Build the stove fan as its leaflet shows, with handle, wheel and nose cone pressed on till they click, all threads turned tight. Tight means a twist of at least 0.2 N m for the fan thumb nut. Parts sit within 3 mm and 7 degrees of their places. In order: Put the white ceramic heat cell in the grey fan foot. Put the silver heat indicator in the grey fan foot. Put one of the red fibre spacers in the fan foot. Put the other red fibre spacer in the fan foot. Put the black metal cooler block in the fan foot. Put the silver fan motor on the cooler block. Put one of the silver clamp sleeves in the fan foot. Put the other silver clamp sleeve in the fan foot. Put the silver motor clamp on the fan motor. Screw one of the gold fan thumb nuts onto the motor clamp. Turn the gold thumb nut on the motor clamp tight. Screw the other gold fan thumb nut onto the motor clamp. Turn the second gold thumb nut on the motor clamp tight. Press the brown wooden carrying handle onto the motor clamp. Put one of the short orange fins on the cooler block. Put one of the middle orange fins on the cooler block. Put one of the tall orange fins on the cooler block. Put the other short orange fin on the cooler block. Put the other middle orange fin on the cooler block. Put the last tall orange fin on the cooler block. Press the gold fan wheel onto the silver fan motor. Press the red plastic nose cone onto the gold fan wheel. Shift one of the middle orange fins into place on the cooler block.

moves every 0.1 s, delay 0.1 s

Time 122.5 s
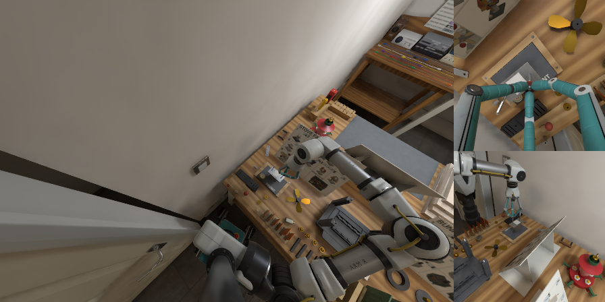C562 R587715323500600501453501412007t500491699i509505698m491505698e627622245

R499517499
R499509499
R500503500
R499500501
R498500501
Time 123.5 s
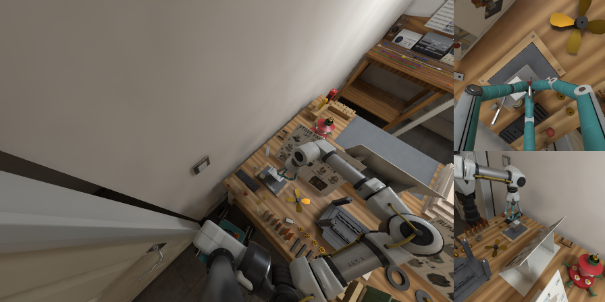C562 R587719323500600501453501412007t500492699i509505698m491505698e627623246

R499510499
R499518500
R499524500
R499525500
R498521500
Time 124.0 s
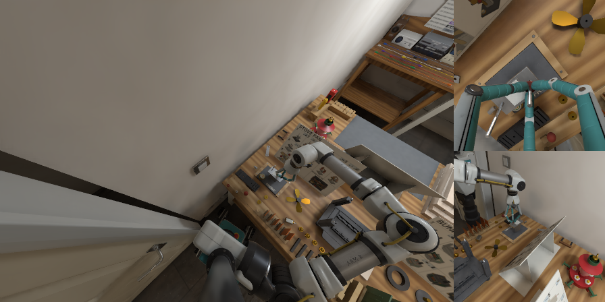C562 R587726322500600501453501412007t500492699i509505698m491505698e627626247

R498514500
R498508500
hold
hold
hold
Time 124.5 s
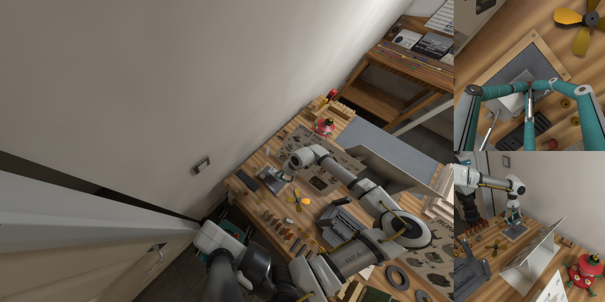C562 R587730323500600501453501412007t500492699i509505698m491506698e628628248

Rt500500499i497499499m502498499
Rt500495500i502501500m498501500
Rt500492501i505503501m495503501
R499500500i506504502m494503502
Rt500496501i506504502m495503501
R499499499i506504502
R499496499i501501500m496502501
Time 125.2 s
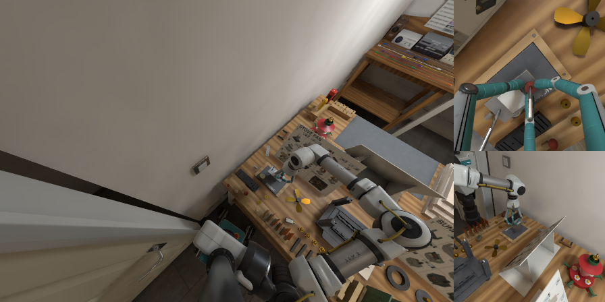C562 R587730323500600501453501412019t500484699i515509700m488508699e628628248

R498492500i499499500m496501501
R498488500m496501501
R498484499m499500500
R499482499m501500500
R499482499
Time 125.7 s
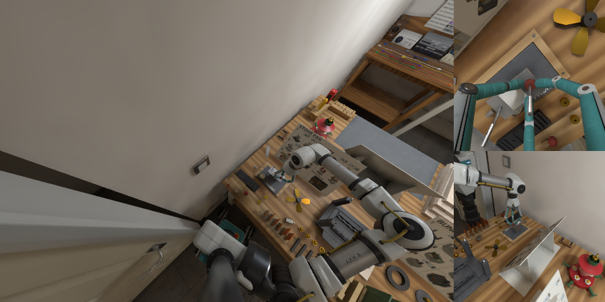C562 R587727323500600501453501412022t500484700i515508700m484509700e628626247

R499487500
hold
hold
hold
hold
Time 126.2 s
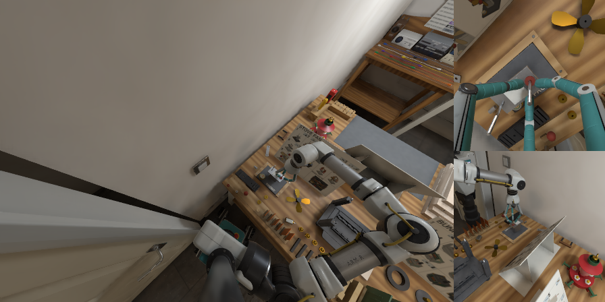C562 R587723323500600501453501412021t500484700i515508700m485509700e627625246

R490496498t500494500i505503500m496502500
R480493497e496493503
R464494494501498501500e493491507
R450497492502497502500
R439502490503496503500
R433505490504495503500
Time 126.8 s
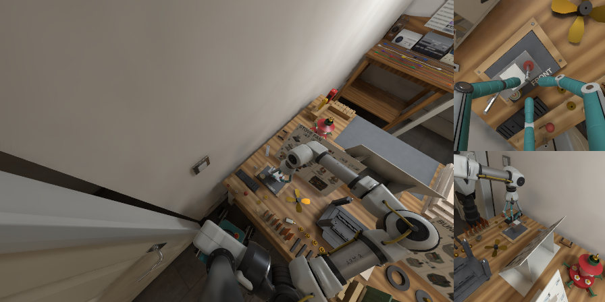C562 R575721321499600503455502411032t500478700i520511700m481511700e624622250

R430508489505494504500
R429510489505494505500
R429512489506493505500
R429515489506493505500e477500531
R429517489506493505500
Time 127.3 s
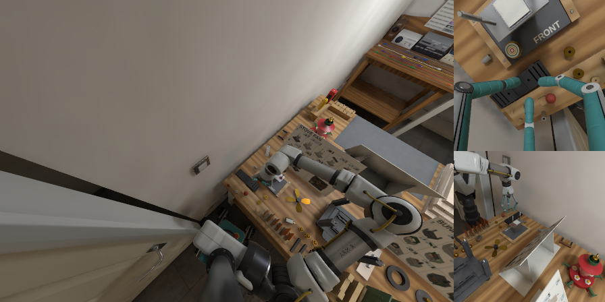C562 R547726318493599510463506408032t500478700i520511700m481511700e616621262

R430519490506493505500
R431521491506494504500
R433525492505494504500
R437528494505495503500
R444531495504496503500
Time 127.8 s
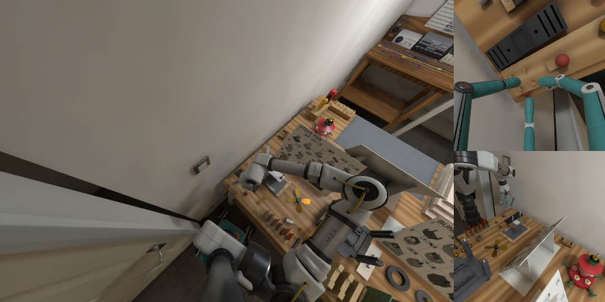C562 R519734315487598517471512405032t500478700i520511700m481511700e601623279

R458530498e465515530
R473526500e475515521
R486517501
hold
hold
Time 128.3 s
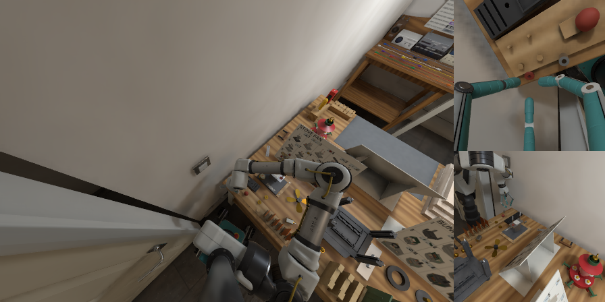C562 R505745314484597519473514405032t500478700i520511700m481511700e591628288

hold
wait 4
R500500500
hold
hold
R499499500
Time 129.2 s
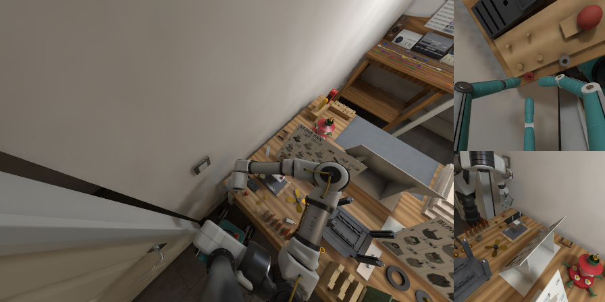C562 R506746314484597519473514405032t500478700i520511700m481511700e591628288

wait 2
R496507501501499500500
R494514502501499499500
R493518503
R494517503501500499500
R495515503
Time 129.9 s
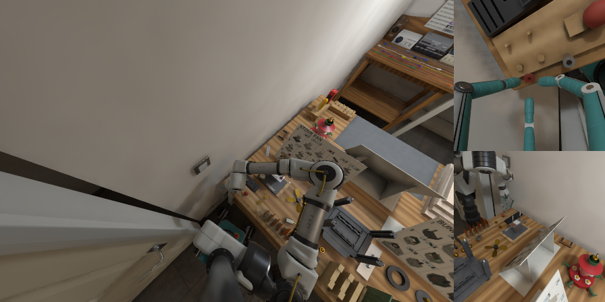C562 R504751315485597520474515405032t500478700i520511700m481511700e588631290

R497512502
R497508501
R498504500
hold
Rt500503500i497499500m503499500
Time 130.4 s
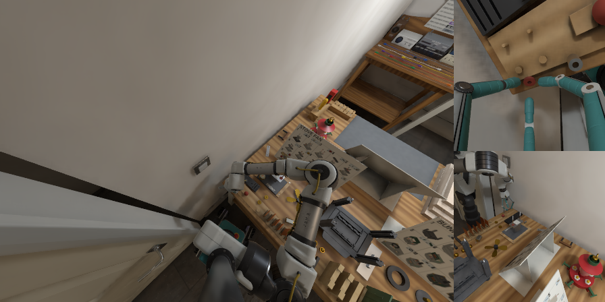C562 R504754316485597520474516405031t500478700i519511699m481511700e587634292

Rt500505500i496498500m505497500
Rt500505500
Rt500505500i496497500m504497500
Rt500505500i496497500m505497500
Rt500505500i496497500
Rt500506500i496497500m505498500
